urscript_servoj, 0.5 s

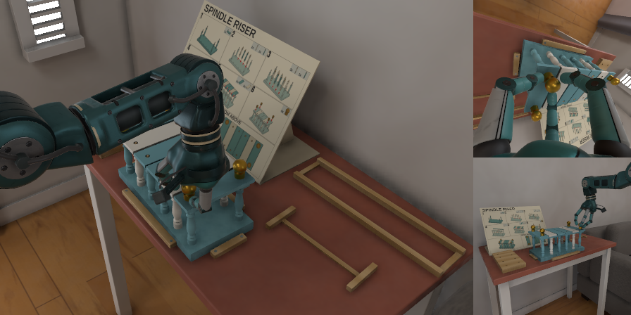R joints -74 30 64 -12 -98 -77, 168 467 166, -40 22 -89, -77 45 46, 33, tips 0 -25 152, 21 12 152, -22 12 152. Torso joints 823. Base. Camera 609 -45 763, -44 65 -62, 82 57 1
servoj([-1.2973, 0.5219, 1.1226, -0.2153, -1.7043, -1.3414])
rq_move(198)
set_thumb([0.000, -0.025, 0.152])
set_index([0.021, 0.012, 0.152])
set_middle([-0.022, 0.012, 0.152])
set_torso([0.823])
set_base([0.000, 0.000, 0.0000])

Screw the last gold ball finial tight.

servoj([-1.3297, 0.7247, 0.7453, -0.1537, -1.3082, -2.4041])
set_index([0.022, 0.012, 0.152])
set_middle([-0.021, 0.012, 0.153])
set_base([0.000, 0.000, 0.0003])
